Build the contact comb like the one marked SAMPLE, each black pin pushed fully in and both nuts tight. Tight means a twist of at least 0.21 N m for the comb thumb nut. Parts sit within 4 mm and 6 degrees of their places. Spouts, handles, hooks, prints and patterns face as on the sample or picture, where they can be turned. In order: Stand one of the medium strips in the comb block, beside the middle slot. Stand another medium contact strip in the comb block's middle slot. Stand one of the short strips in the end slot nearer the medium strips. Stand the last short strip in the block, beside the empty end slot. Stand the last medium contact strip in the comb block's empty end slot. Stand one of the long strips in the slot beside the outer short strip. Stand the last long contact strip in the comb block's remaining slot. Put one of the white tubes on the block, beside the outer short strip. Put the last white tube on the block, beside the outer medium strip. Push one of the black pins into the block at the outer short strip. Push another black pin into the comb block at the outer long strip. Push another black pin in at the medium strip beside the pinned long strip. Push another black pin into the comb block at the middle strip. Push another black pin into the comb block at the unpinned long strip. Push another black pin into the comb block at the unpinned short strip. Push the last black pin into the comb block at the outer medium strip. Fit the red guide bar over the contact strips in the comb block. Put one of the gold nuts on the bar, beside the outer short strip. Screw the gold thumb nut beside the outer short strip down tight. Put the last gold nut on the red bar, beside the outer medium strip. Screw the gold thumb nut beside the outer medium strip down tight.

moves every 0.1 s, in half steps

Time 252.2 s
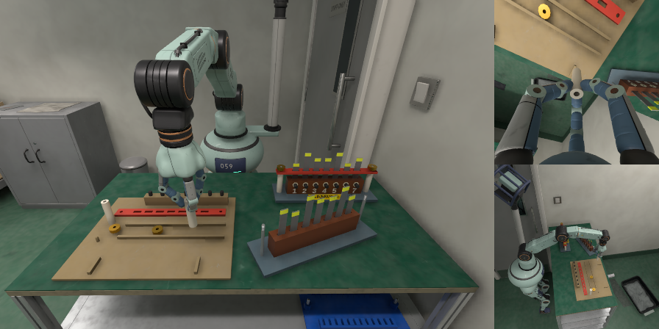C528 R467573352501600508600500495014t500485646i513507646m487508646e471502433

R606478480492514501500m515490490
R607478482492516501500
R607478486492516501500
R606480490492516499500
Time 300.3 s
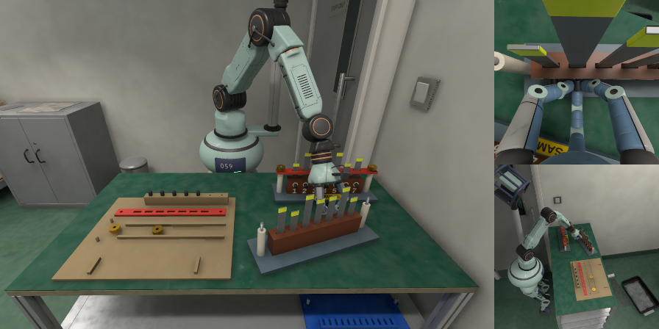C528 R559606380517586452404525512006t500488645i511509646m494504643e514487454

R504500487
R504500489
hold
R503500491
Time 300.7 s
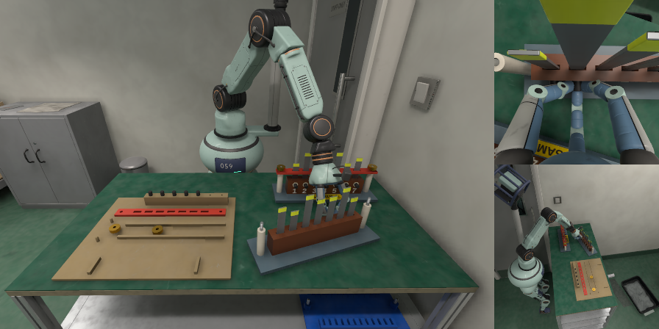C528 R559606379517586452404525512006t500488645i511509646m494504643e514487454

R501500496
R500500498
hold
hold
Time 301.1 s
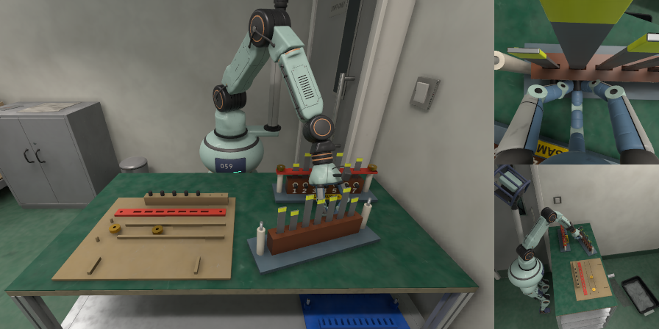C528 R559606379517586452404525512006t500487646i511508646m495504643e514487454

hold
R500500500
Rt500506497i495491496m505499497
Rt500502499i498497499m501500499
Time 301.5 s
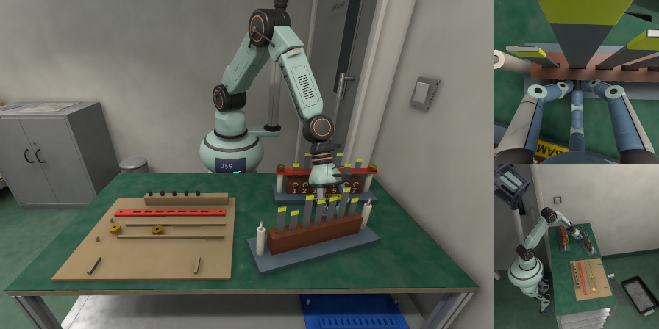C528 R559606379517586452404526512006t500487646i512508646m496503642e514487454

Rt500499500i501501500m498501500
R500500500t500497500i503502500m497502501
Rt500496500i504502500m496502501
hold
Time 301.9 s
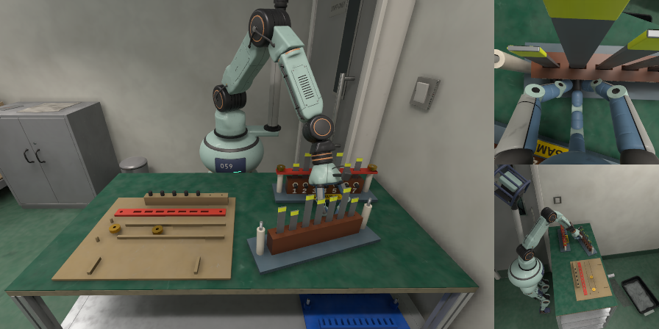C528 R559606379517586452404525512013t500483646i513510646m492505643e514487454

Ri503501500
Ri503501500
R498498500
R497492507i503501501
R494484511i503500501
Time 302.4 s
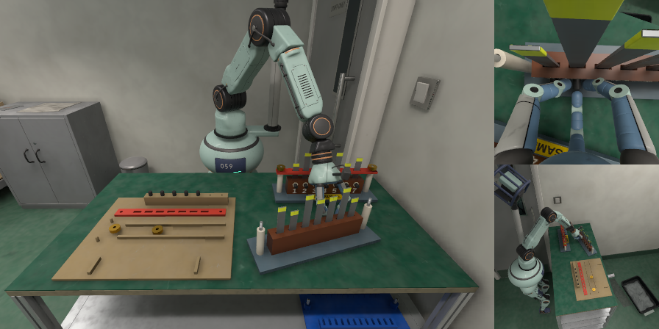C528 R559606380517586452404526512016t500482646i516511646m491506643e513486455

R482480515501502496500t500499500i501499500m496502501
R468480517502504489500i500499500m494503502
R451494522507504483500t500499500m494503502
R438508527512504478500m495502502
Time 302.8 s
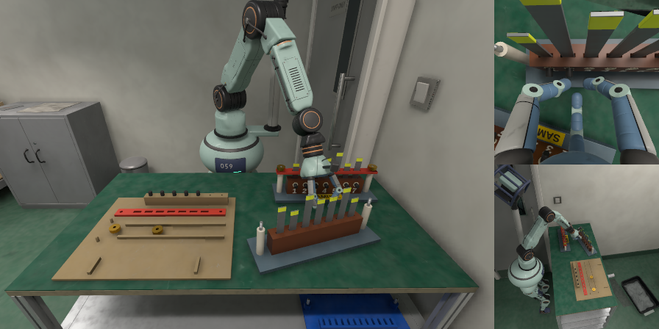C528 R552602384522586454406532515020t500481646i517510646m486508645e507481457

R426514531518504477500t500499501
R419516536525504478500m498501501
R415512536532502483500
R411508535534502486500
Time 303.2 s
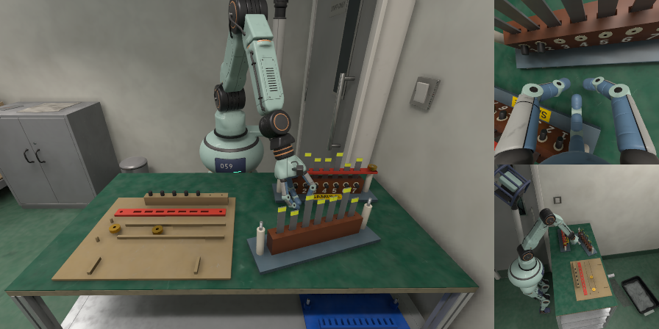C528 R538604390534587465412543522023t500480647i517510646m484509646e495478456

R414504531535502490500
R417500526536502496500
R420498521535500502500
R421496515536500506500
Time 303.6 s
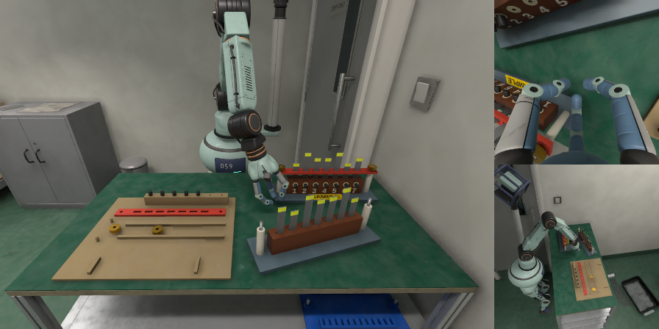C528 R517605398538592491415539536023t500480647i517510646m483510646e485478454

R423494513536498510500
R424490509535498513500i501500500
R428488506533498515500
R430486506533496515500
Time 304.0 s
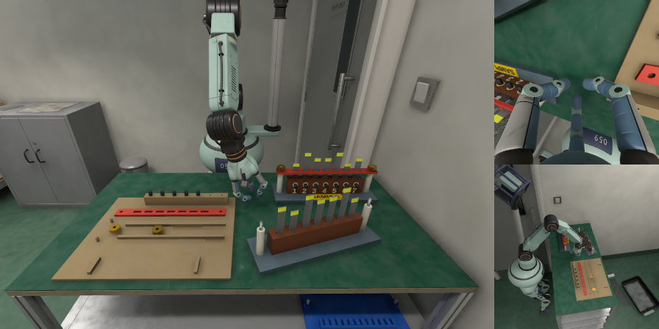C528 R500603402530594516412521543023t500480647i517510646m483510646e479481450

R430484504533496515500
R428484504533496515500
R430484504533496515500
R430484504533496517500
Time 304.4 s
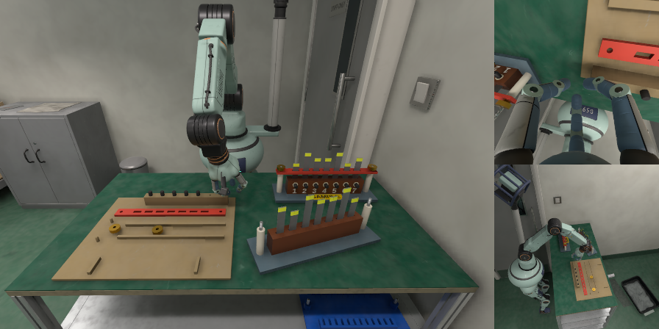C528 R483599404519590540410500543024t500480647i518510646m483510646e474486444

R428486504533496517500
R428488506533498515500
R432490507531498515500
R436492507533496515500
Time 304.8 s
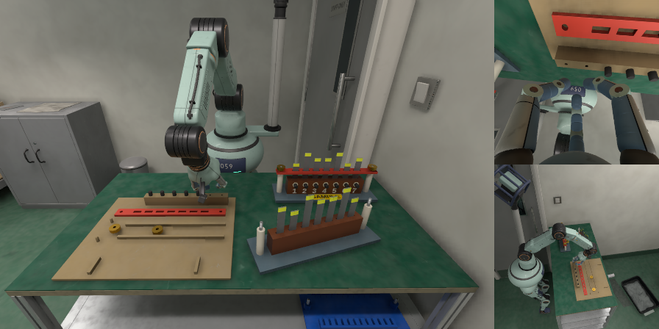C528 R467595406508579561411479539024t500480647i518510646m483510646e470495437

R444494505533496513500
R452498504528498512500
R464512504522498511500
R476524504515498508500
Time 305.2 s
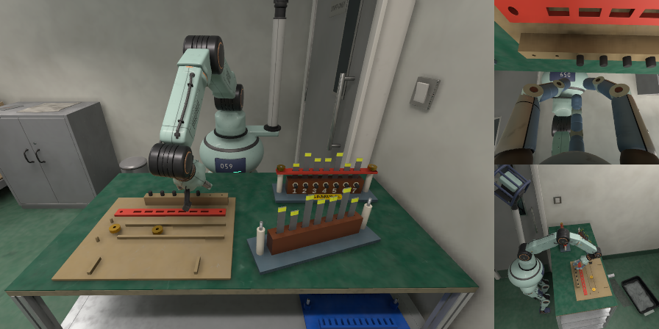C528 R456595407501565576413464532024t500480647i518510646m483510646e466506431

R488518502509498505500
hold
hold
R504512501
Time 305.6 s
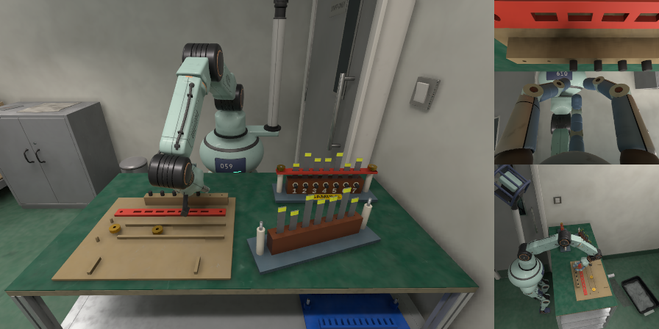C528 R454597408499561579413461530024t500480647i518510646m483510646e466510429

R508522501
R506528499
R502528500
R500522500
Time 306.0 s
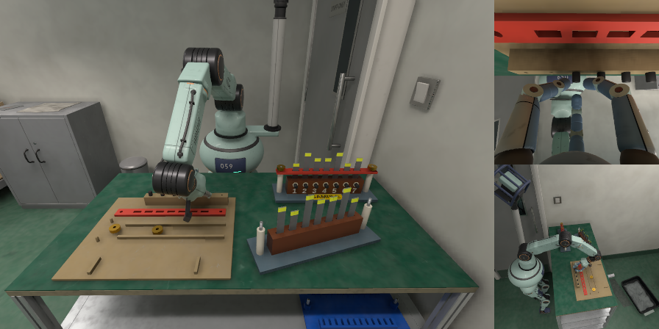C528 R455603408499561579413460530024t500480647i518510646m483510646e466513427

R500514500
hold
R500504500
Rt500505500i496498500m503498500
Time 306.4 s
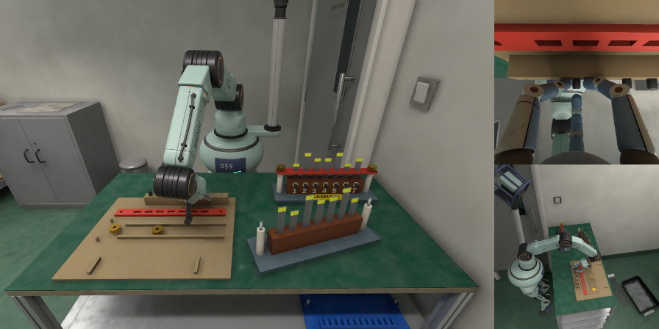C528 R455604408499561579413461530023t500482646i518510646m483510646e466514427

hold
Rt500505500m504498500
Ri496498500m504498500
Rt500502499i498499499m502499499
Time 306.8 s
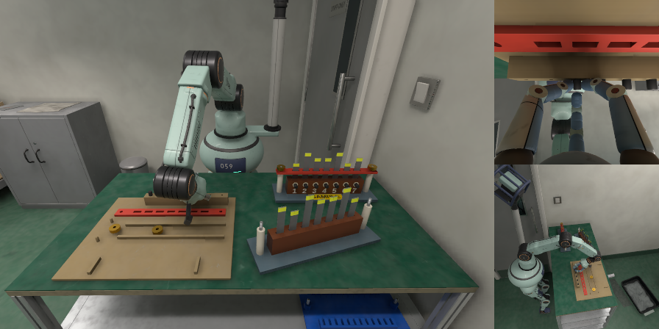C528 R455605408499562579413461530014t500486647i514508647m488507646e466514427

Rt500503498i497498498m502499498
R500498500
R500492500t500504498i496497498m502499499
R500484500t500504499i497497499m502499500
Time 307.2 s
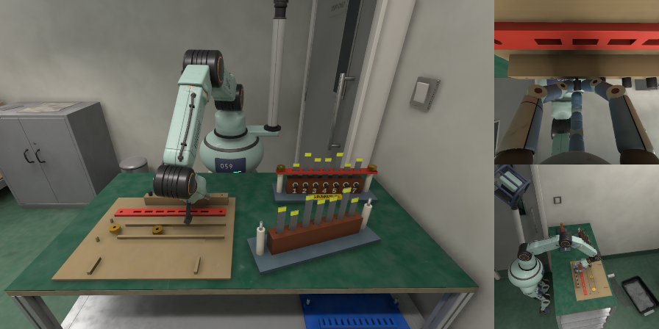C528 R455604408499562579413461530011t500487646i513508646m489506644e466514427

R500476500
R500470500
R500462500
R500460500500502500500
